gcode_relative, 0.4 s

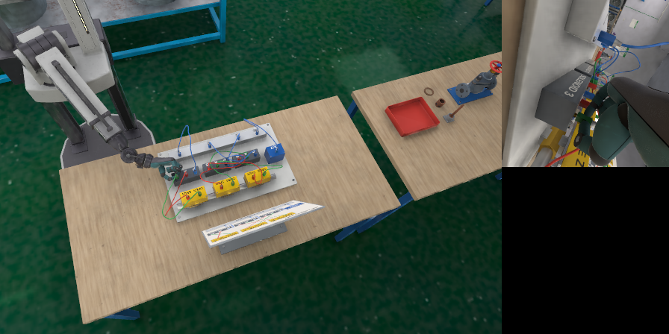R 618 369 879, 88 33 -34, -35 94 1, 0, tips 17 36 105, 19 58 104, 7 32 70, -8 29 64, -17 31 56. Base. Camera 1257 347 2276, -38 23 -90, 35 93 9

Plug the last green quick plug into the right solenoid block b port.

G91 G1 X-0.2 Y0.1 Z-4.1
